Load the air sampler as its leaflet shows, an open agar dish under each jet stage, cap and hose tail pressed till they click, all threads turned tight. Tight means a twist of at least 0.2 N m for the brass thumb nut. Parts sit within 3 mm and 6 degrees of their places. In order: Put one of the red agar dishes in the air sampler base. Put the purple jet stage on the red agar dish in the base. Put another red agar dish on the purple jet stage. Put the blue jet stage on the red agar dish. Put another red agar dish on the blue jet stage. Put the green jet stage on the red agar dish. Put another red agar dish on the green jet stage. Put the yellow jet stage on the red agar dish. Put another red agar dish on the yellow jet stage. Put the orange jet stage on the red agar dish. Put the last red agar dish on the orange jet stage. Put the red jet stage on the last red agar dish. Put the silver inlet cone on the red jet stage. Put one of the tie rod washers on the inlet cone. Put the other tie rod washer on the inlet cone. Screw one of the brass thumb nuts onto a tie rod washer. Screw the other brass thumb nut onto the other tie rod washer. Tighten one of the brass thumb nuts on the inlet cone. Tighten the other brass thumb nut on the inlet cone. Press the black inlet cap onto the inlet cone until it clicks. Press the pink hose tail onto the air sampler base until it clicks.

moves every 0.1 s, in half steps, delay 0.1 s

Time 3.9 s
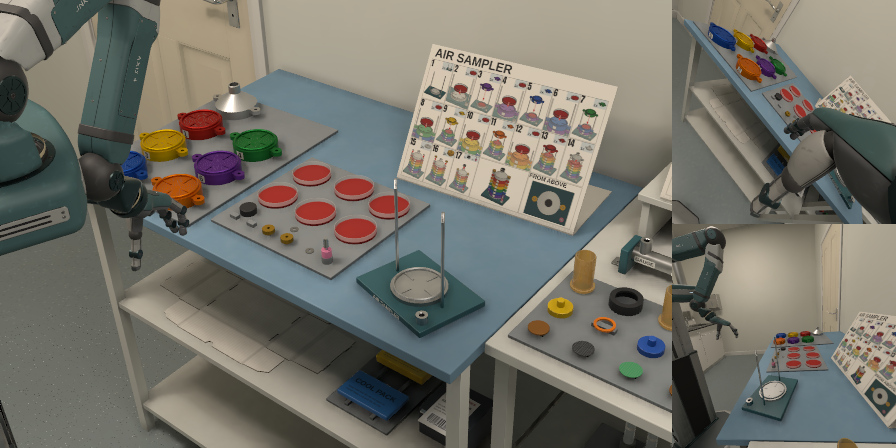C534 R404728576500600500546500589096t515488623i521606624m504606625e414598585

hold
R505498509
R513498521
R526492542
R538486564500502500500
R547476578
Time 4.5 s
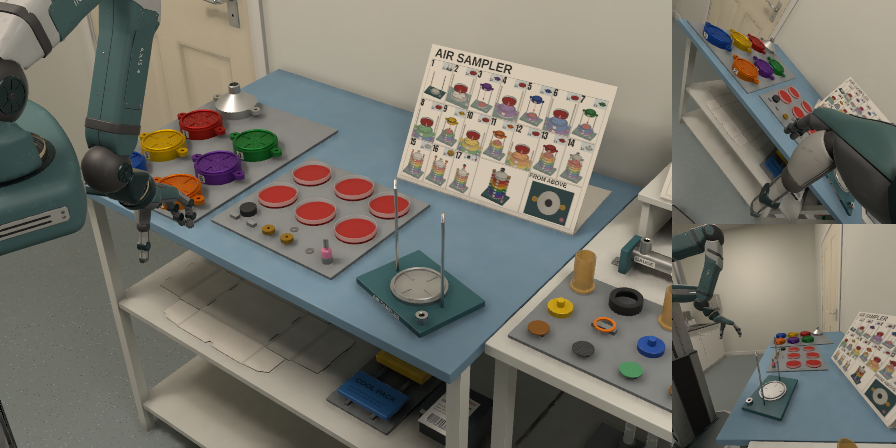C534 R409727584500600500547500588096t515488623i521606624m504606625e413591583

R551466585500502500500
R554456586
R553448584500502500500
R552440580
R550434575500502500500
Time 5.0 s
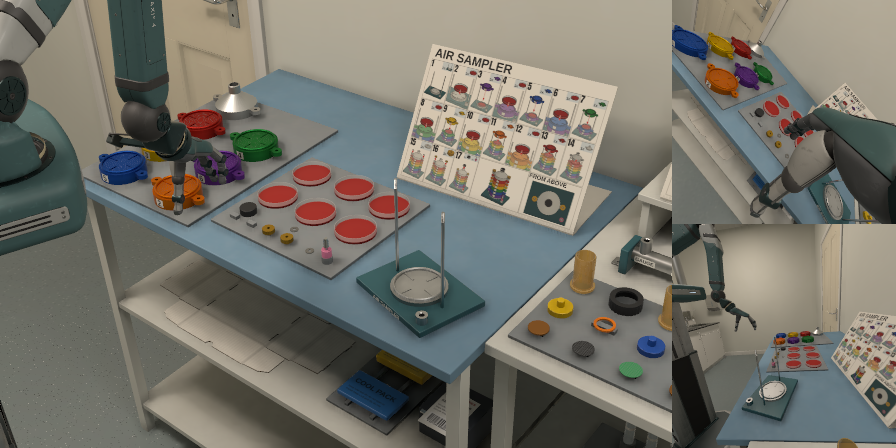C534 R423715606499600500548500588096t515488623i521606624m504606625e410574575

R546428569
R545424564
R543418560502502499500
R540412555
R536408550500502500500
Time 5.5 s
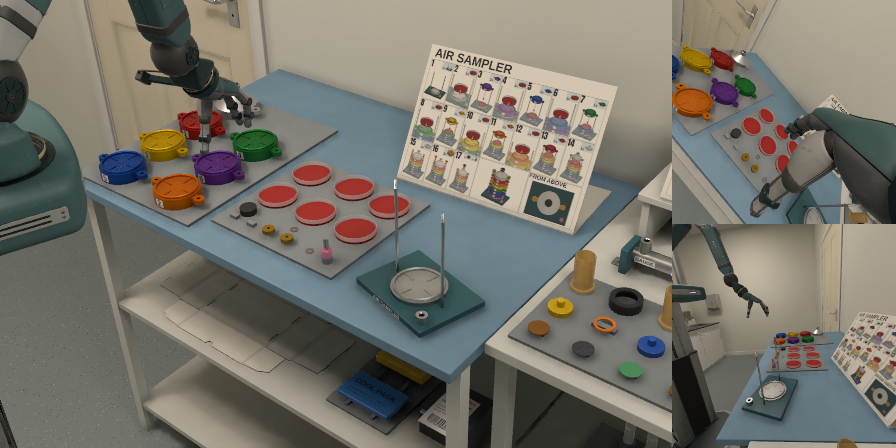C534 R434694623500600500550500587096t515488623i521606624m504606625e406561565

R534404544
R531402539
R529398533
R525400528500502500500
R521404521
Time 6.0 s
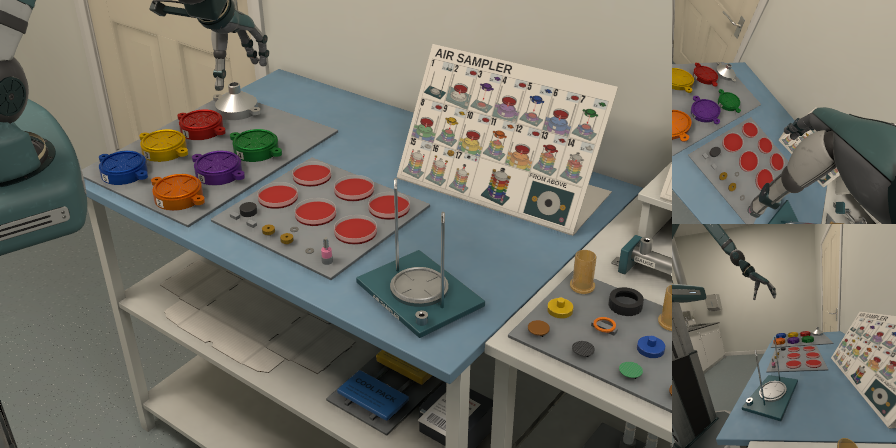C534 R442669632500600500550500586096t515488623i521606624m504606625e401551554

R515420514
R511444509
R506468505
R502488501
hold
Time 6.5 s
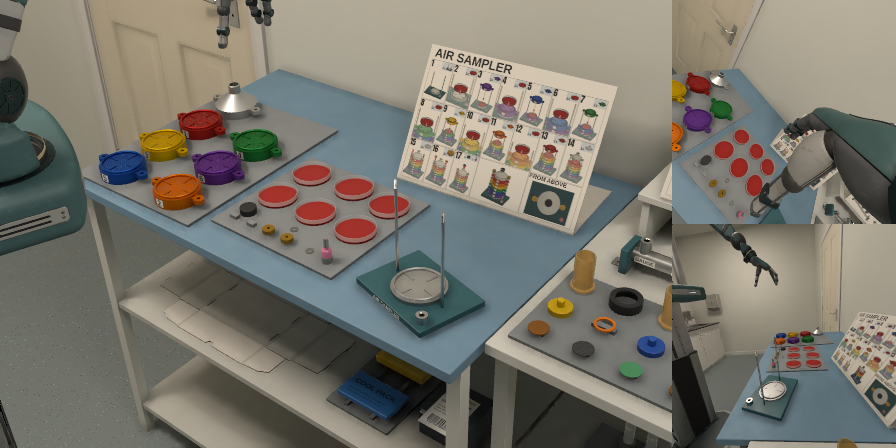C534 R444655635500600500551500586096t515488623i521606624m504606625e398548549

hold
hold
R500506500
R500512500e500512500
R500522500e499524498
R500530500e499532498
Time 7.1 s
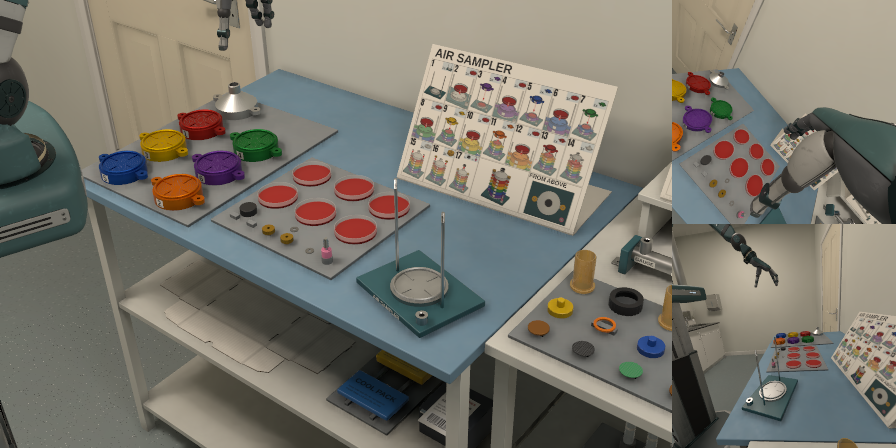C534 R444658635500600500551500586096t515488623i521606624m504606625e398550549

R500536500e499536498
R500544500e500542500
R500552500e503546503
R502552499e503546503
R502548499e501544502
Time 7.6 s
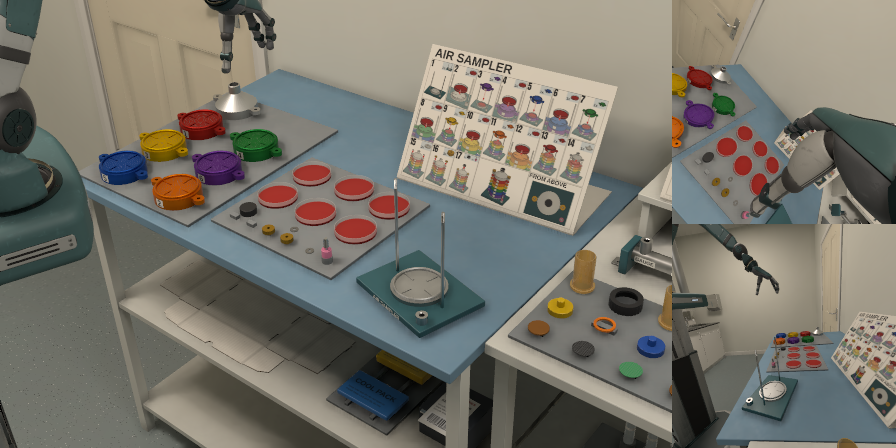C534 R445670635500600500551500586096t515488623i521606624m504606625e399561550

R499544498e500544500
R499542498e500542500
R499540498e499542498
R500542500e500542500
R500540500e500542500
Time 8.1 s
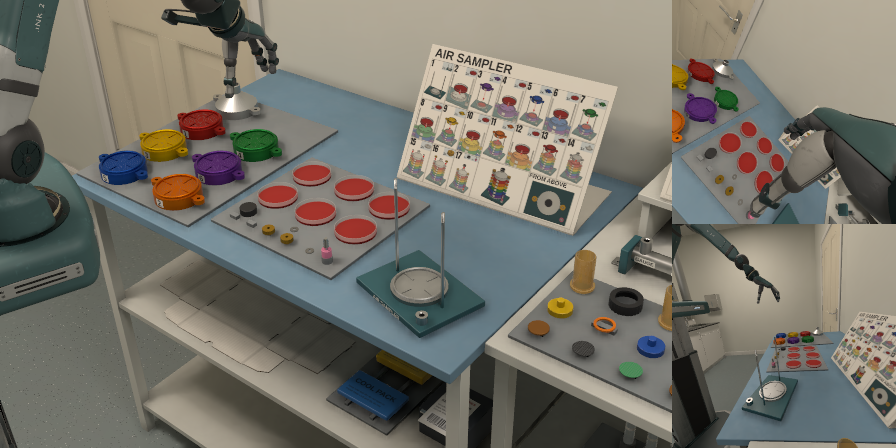C534 R444682635500600500551500586096t515488623i521606624m504606625e399572550

R500542500e500542500
R500542500e500542500
R500542500e500542500
R500542500e500542500
R500542500e500542500
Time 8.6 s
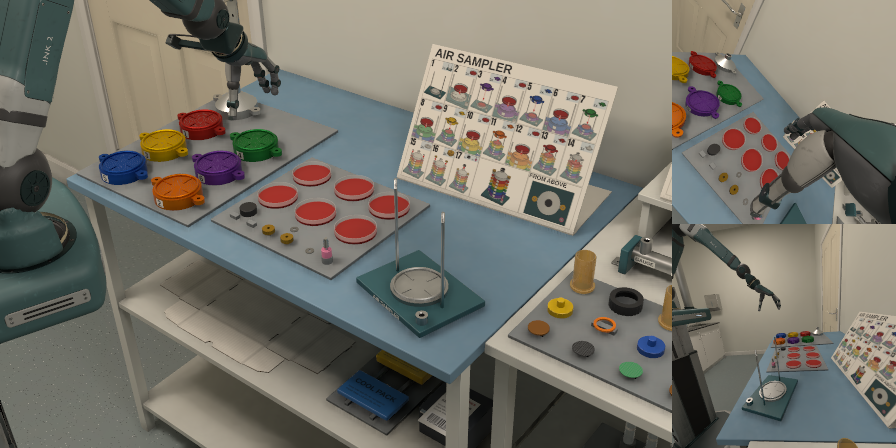C534 R444693635500600500551500586096t515488623i521606624m504606625e399584550

R500540500e499542498
R502542499e500542500
R501542498e500542500
R499540498e499540498
R500540500e499542498
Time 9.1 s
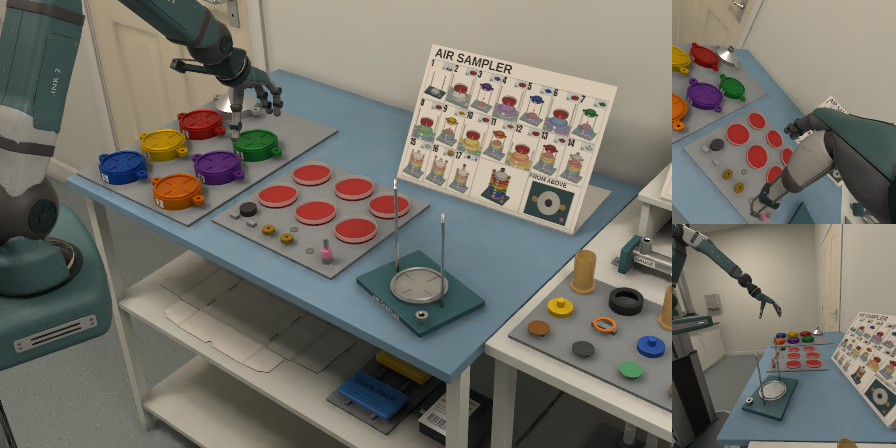C534 R445704634500600500551500586096t515488623i521606624m504606625e399595550

R500542500e500544500
R500544500e500544500
R500544500e500544500
R500544500e500544500
R500544500e500544500
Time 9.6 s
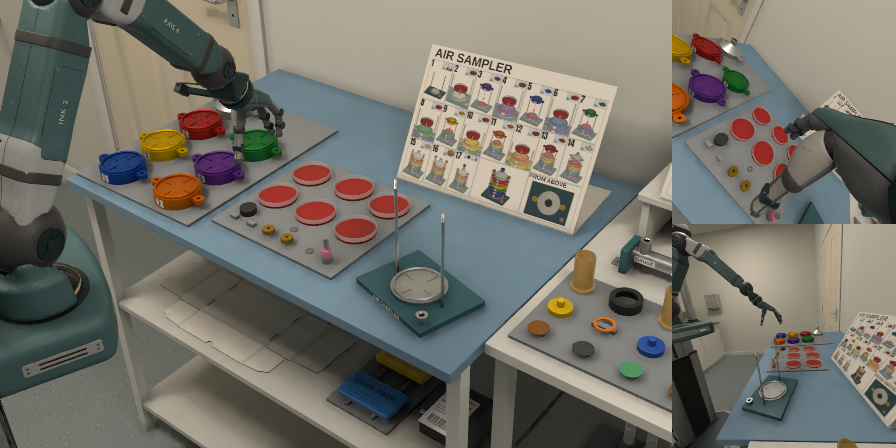C534 R444715635500600500551500586096t515488623i521606624m504606625e399606550

R500544500e500544500
R500542500e500544500
R500542500e499542498
R500538500e499542496
R502532499e496540493
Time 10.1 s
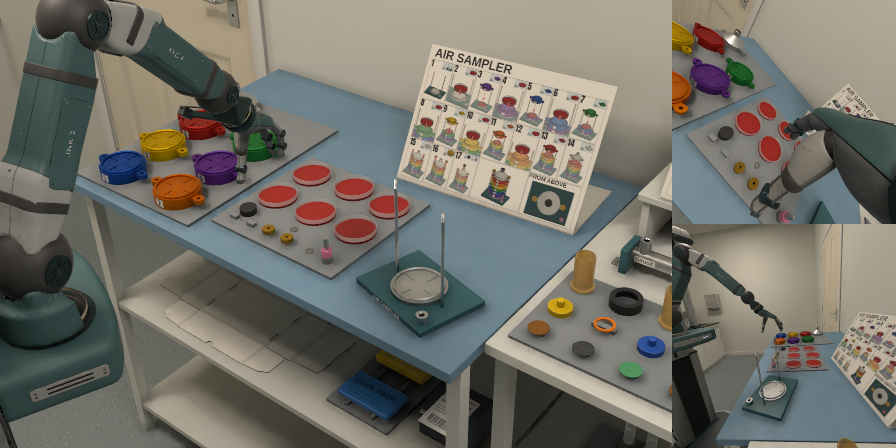C534 R444726635500600500551500586096t515488623i521606624m504606625e399618549

R501522498e496530495
R499514498e499516498
hold
hold
hold
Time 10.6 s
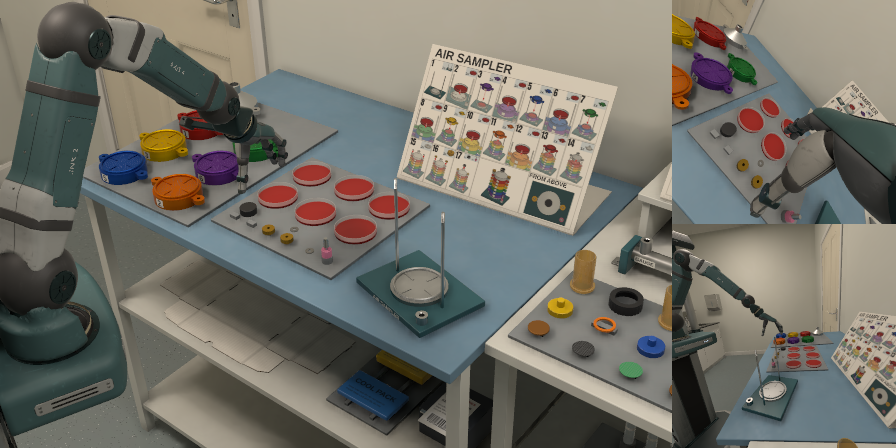C534 R444730634500600500551500586096t515488623i521606624m504606625e398622549

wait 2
Rt500496499i500505498m500502499
Rt500488494i500514493m500509495
Rt500481489i500520487m500517490
Rt501481486i500519485m500516488
Rt501487489i500515487m500515488
Rt499493493i500506493
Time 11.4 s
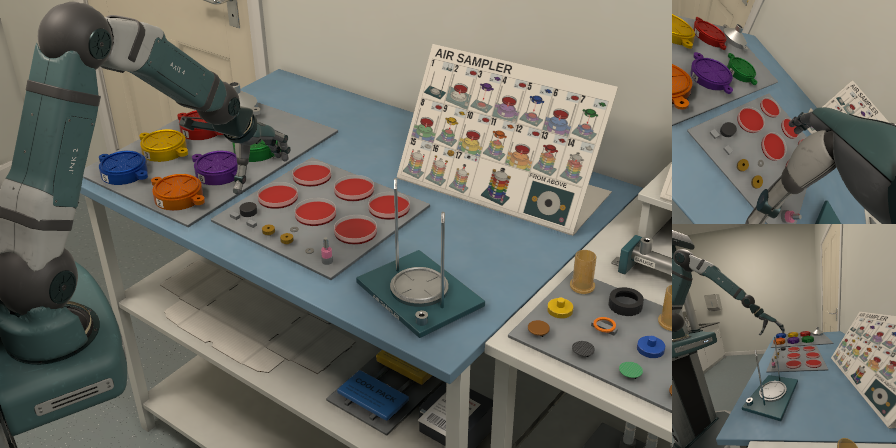C534 R444730634500600500551500586096t516468611i521626611m504623615e398622549

Rt497497497m500506495
Rt500499498
R496498501t501504504i500492507m500492507
R477496507500496500500t501512510i500489510m500488510
R454492514500490500500t500511509i500488509m500488509
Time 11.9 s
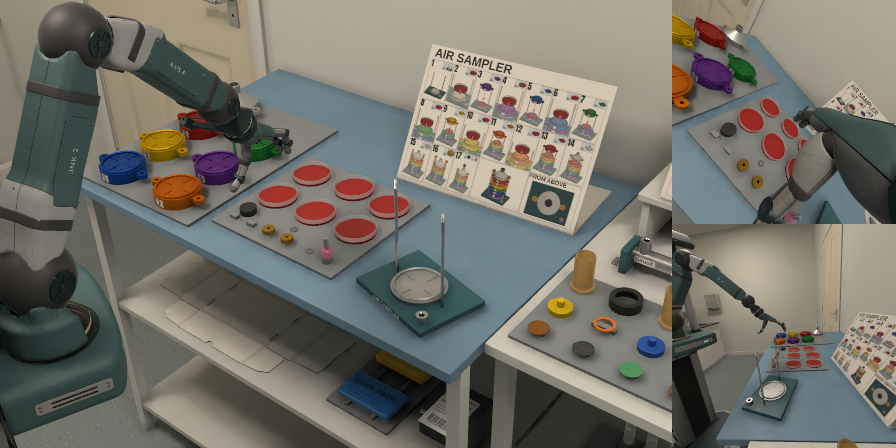C534 R444729635500600500551500586096t515466609i521626611m504626612e397621549

R426488525500484500500t500510507i500487509m500487509
R407486531500480500500t500506503i500487508m500488507
R395484534500478500500t500505502i500489506m500489506
R393482535500476500500t500504502i500492504m500495503
R391482533500476500500t500505503m500496502
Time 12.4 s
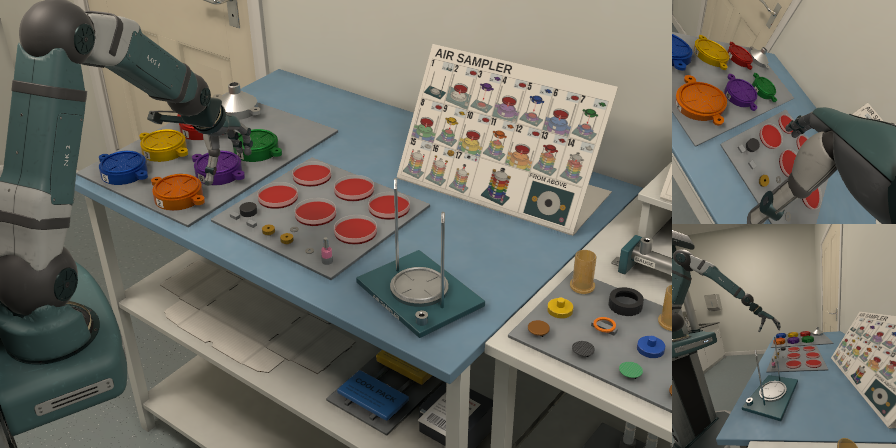C534 R423726642500600500536500593096t515479618i521607623m504608624e390619548

R390482536501478502500t500507505
R388482536501478502500t500504502i500499500m500499500
R390482536500476500500t500512503i500490503m500494501
R389484534500476500500t500502501i500501500m500500499
R389484534501478502500t500502502m500501500
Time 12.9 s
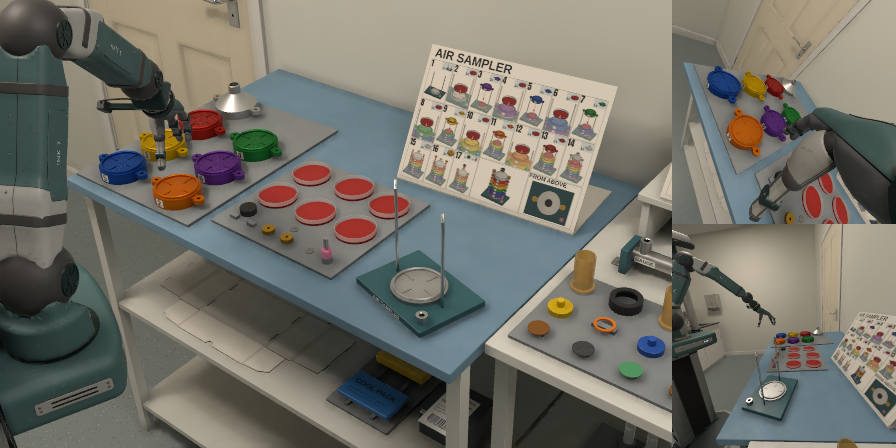C534 R395721651501600500515500599096t515489623i521598626m504603626e382619550

R387482535501478502500
R389482534501478502500
R389484534501480502500
R391484533501480502500
R389482534502480499500
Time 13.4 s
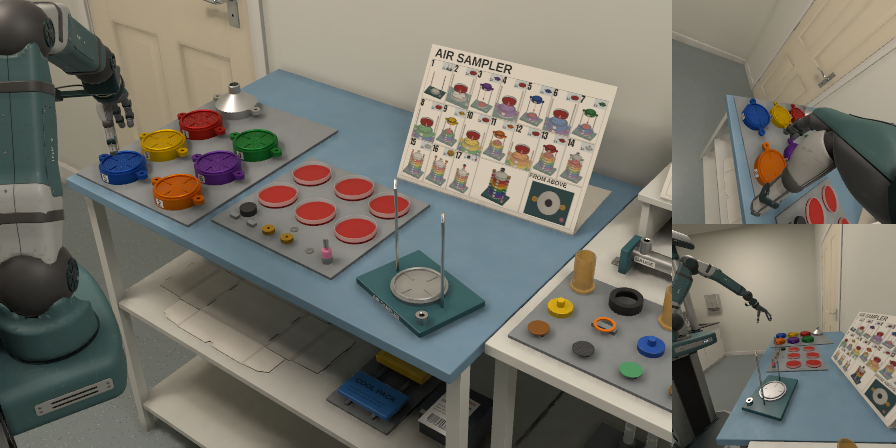C534 R368717660500600500496500600096t515489623i521603625m504606626e374622555

R389482534502480499500
R390482531501482502500
R390482531501482502500
R390482531501482502500
R393484533500484500500
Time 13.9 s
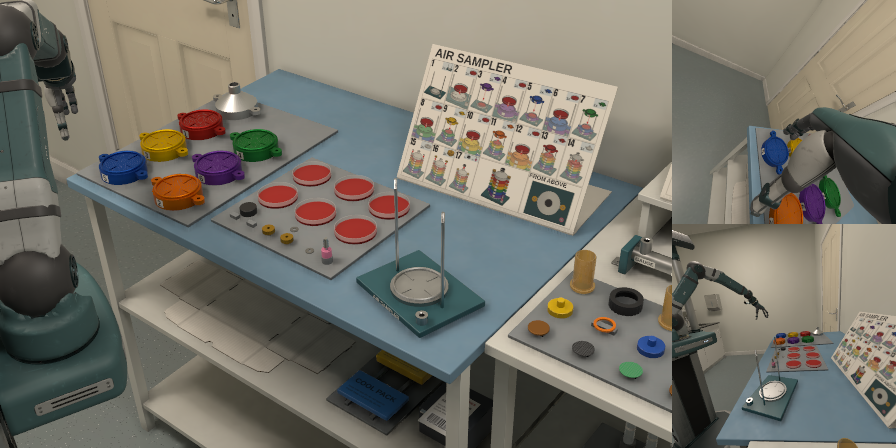C534 R340712669500600500479500598096t515489623i521604625m504606626e365627562

R395484532501486502500
R404486529501486502500
R425488521502488499500
R448492514
R473494506501498502500
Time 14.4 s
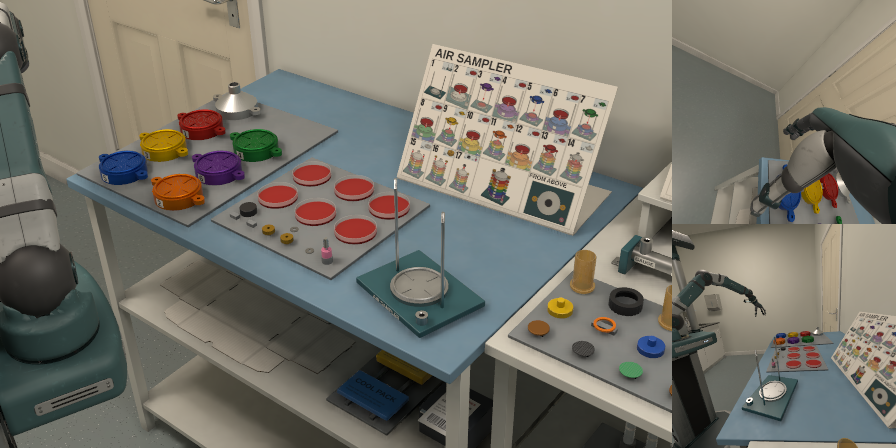C534 R317709676501600500467500594096t515489623i521604625m504606626e357635569

R490498501
hold
hold
B500500499
B502500492
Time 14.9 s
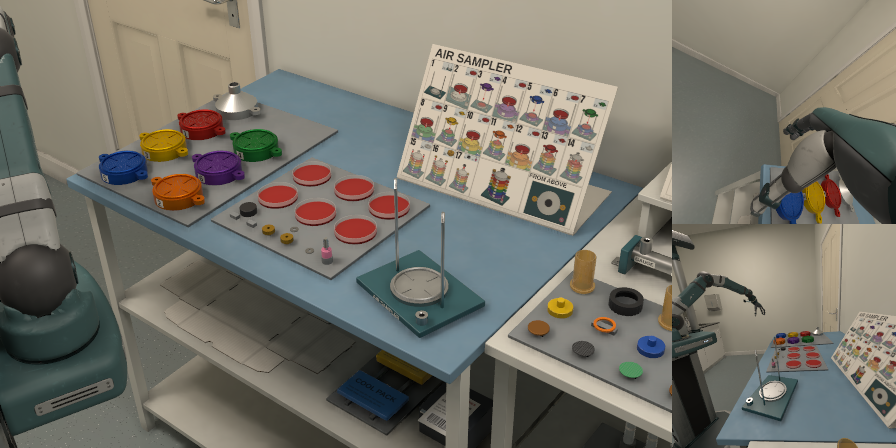C534 R314708677500600500467500594096t515489623i521604625m504606626e356636569

B504500480
B507500466
R504500501 B510500453
R504498499 B512499442
B514499433
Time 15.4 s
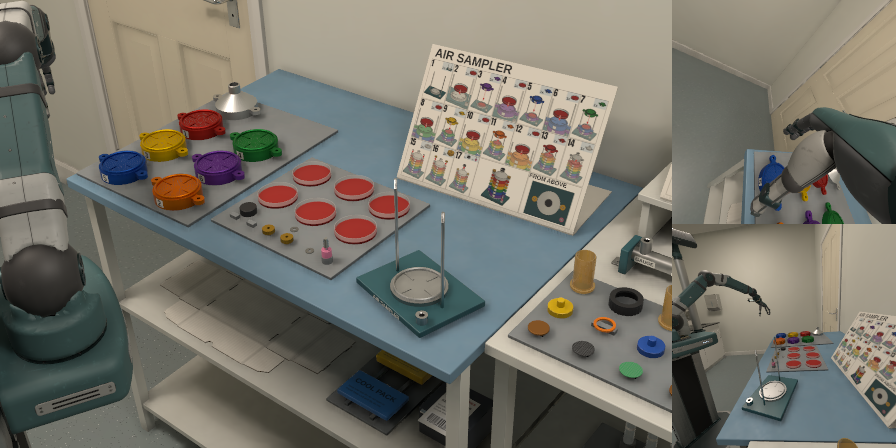C534 R341708683500600500479500598096t515489623i521604625m504606626e369635571

B515499427
R500500500 B516499424
R502500499 B516499421
B516499422
B516499425
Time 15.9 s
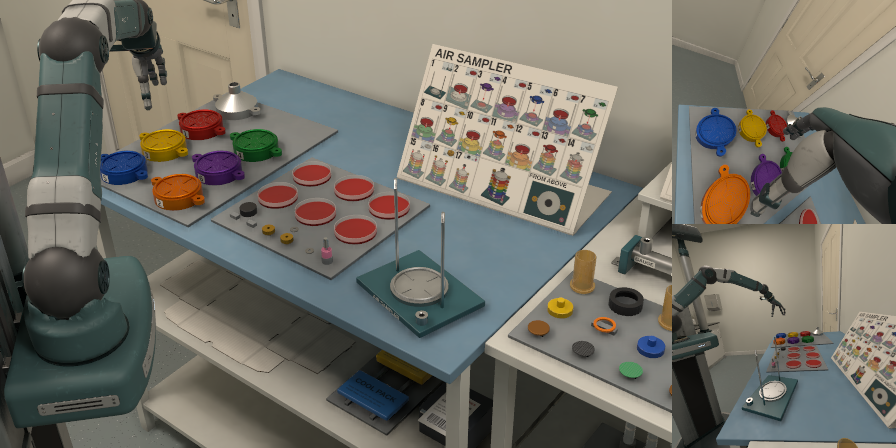C534 R399708685500600500507500600096t515489623i521604625m504606626e394635570

B515499432
B513499440
B510499451
R498500501 B508499462
R496500501 B505500476
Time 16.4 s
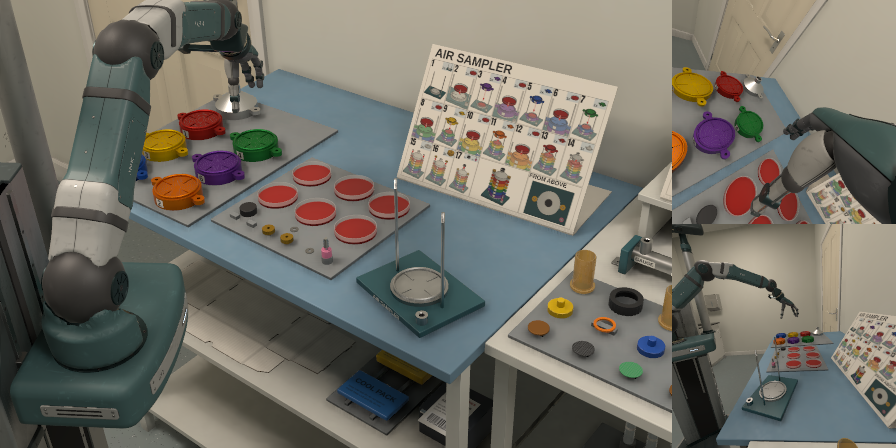C534 R441708676500600500527500596096t515489623i521604625m504606626e413635565

B502500489
R496498501
hold
hold
hold
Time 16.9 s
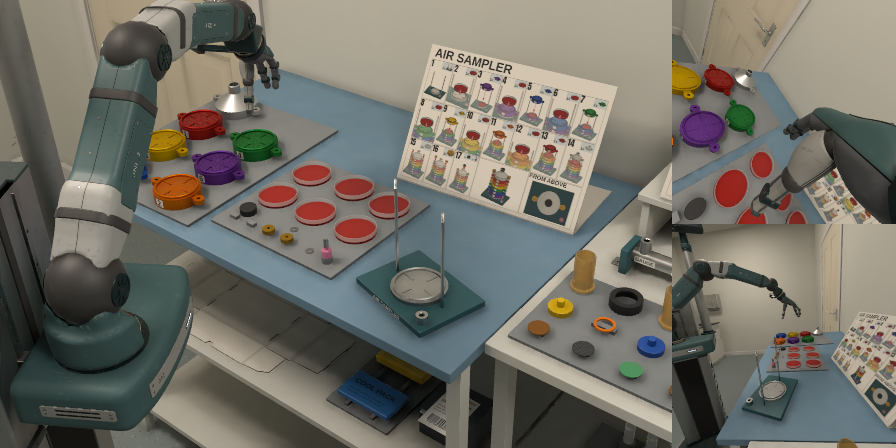C534 R444708676500600500529500596096t515489623i521604625m504606626e414635564

R500518500
R499538498
R503564497
R505580496
R505592496
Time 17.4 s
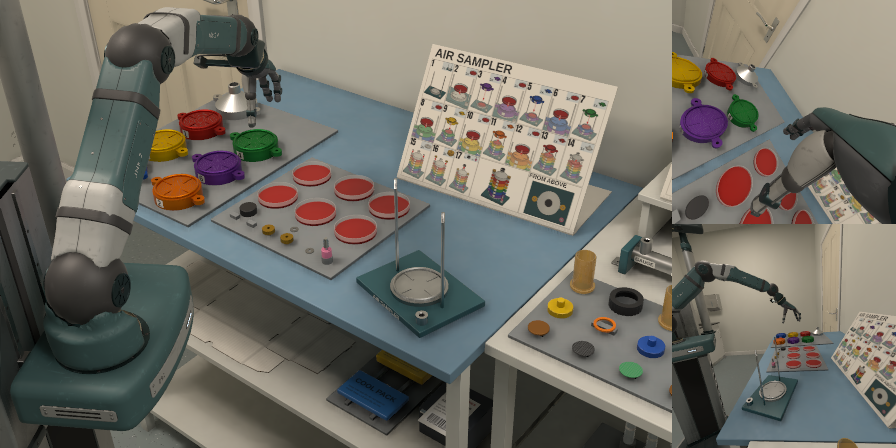C534 R444720675500600500529500596096t515489623i521604625m504606626e415638567

R503598497
R505598496500502500500
R505596496
R506590498
R503584497
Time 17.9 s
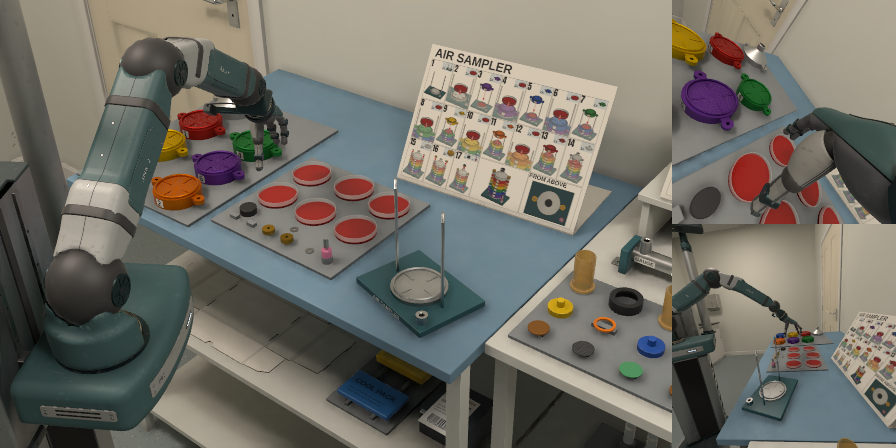C534 R446745675500600500530500595096t515489623i521604625m504605626e418648574

R503566497
R501544498
R502520499
hold
R500500500
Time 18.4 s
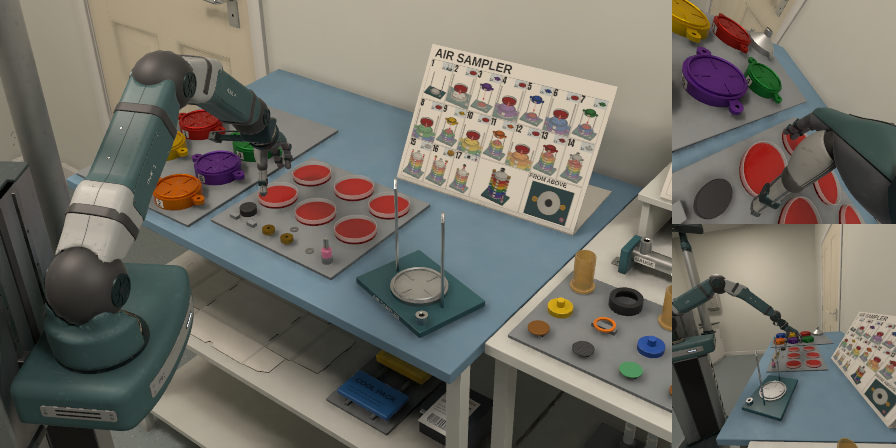C534 R446756674500600500530500595096t515489623i521604625m504605626e419653577

hold
R499502498
R502514499
R506526500500502500500
R507532502
R502532501
R500530500
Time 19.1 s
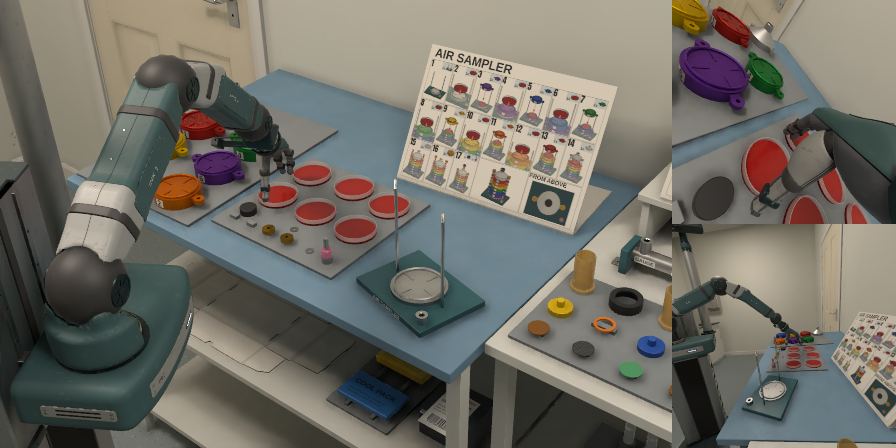C534 R447761675500600500531500595096t515489623i521604625m504605626e420657579

R499524498
R500514500
R500504500
hold
Rt500504501i500495501m500495500
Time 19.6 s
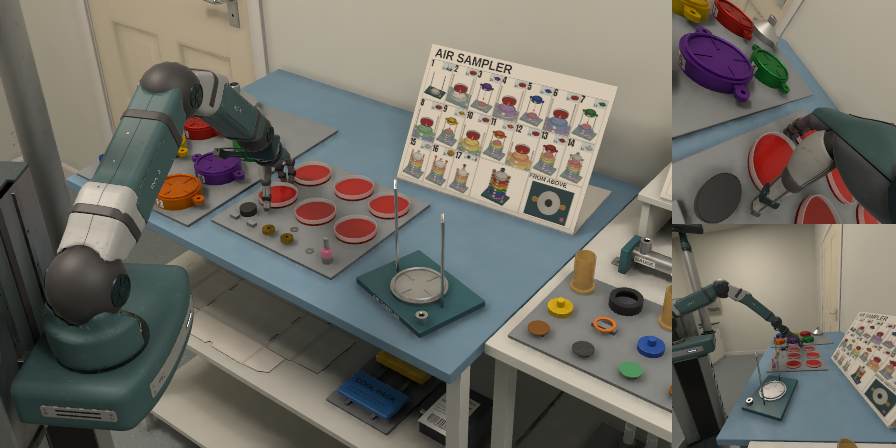C534 R447765675500600500531500595096t515489623i521604625m504605626e420659580

Rt500511501i500490500m500489500
Rt500510501i500491500m500489500
Rt500505500i500498499m500496500
Rt500501501i500503500m500501500
Rt500505501i500500501m500501500
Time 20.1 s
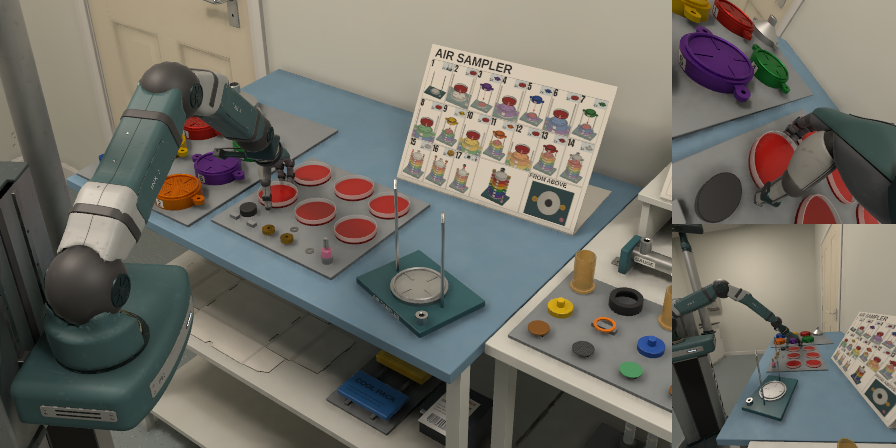C534 R447765675500600500531500595084t515497624i521596625m504596626e420659580

Rt500509501i500496501m500498500
Rt500511501i500494501m500496500
Rt500509501i500494501
Rm500495500
hold
Rm500496500
hold
R500496500
R500478500
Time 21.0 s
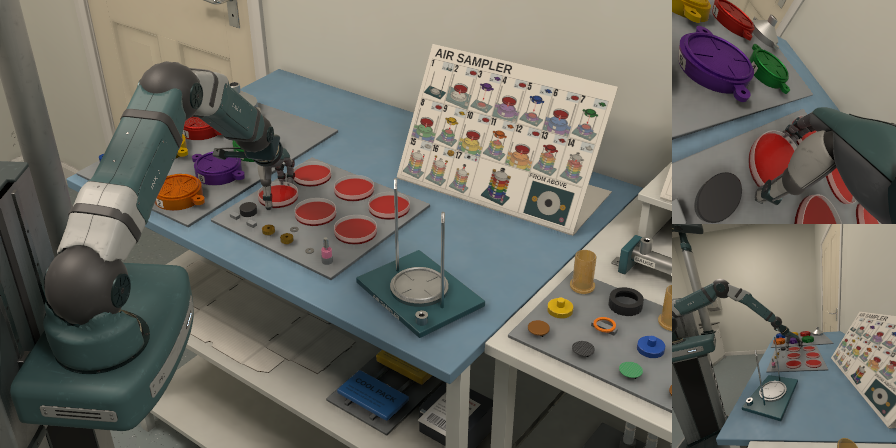C534 R447765675500600500531500595082t515499625i521596626m504596625e420659580

R499452498
R501420498
R505402494500502500500
R516402483500504500500
R527412467500506500500
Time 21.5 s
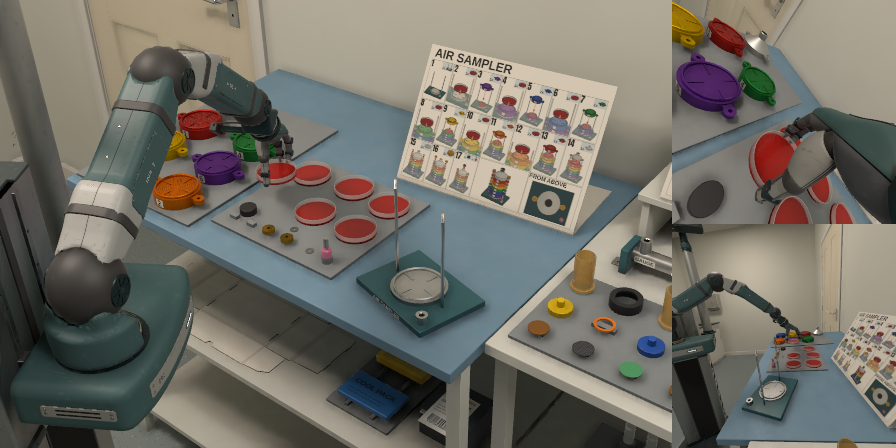C534 R448746673500600500532500595082t515499625i521596626m504596625e419647573

R544426447498510501500
R556438431498512501500
R564448422500514500500
R567452419500516500500
R569452418498518501500
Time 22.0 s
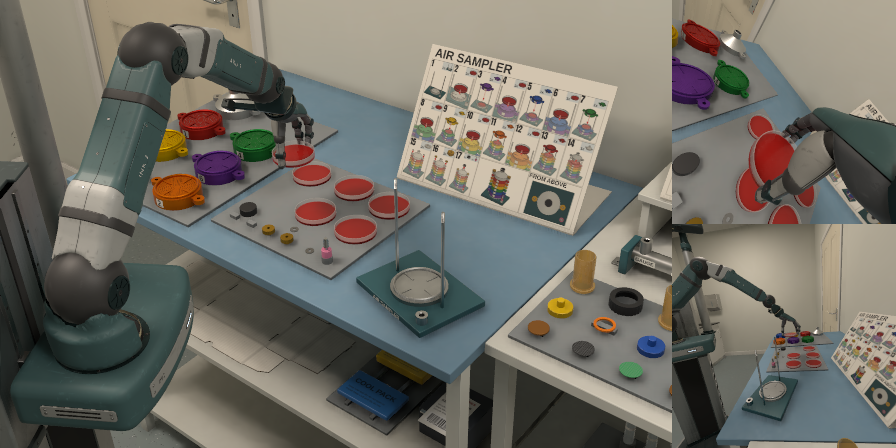C534 R462730656500600501543499590082t515499625i521596626m504596625e421633559

R569452418498518501500
R567452419500516500500
R569452418500518500500
R569452418498518501500
R569454418498518501500
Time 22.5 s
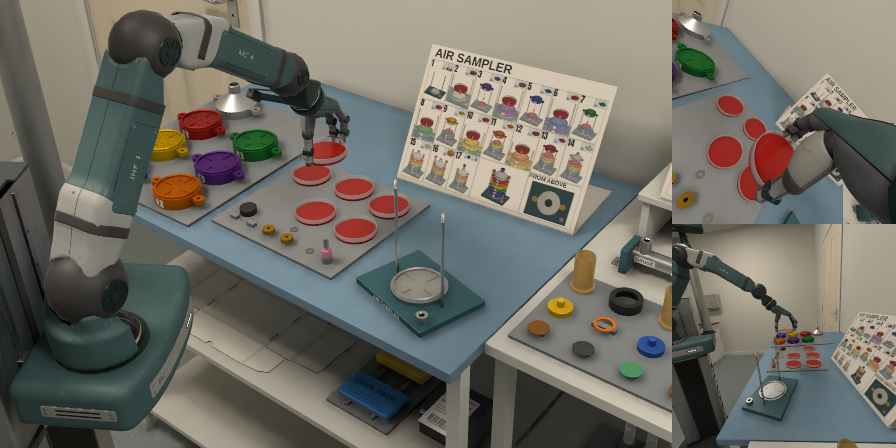C534 R479717635500600500557500582082t515499625i521596626m504596625e422624544

R570460416500518500500
R572466413500520500500
R576474412498520501500
R575484410498522501500
R574494408500522500500
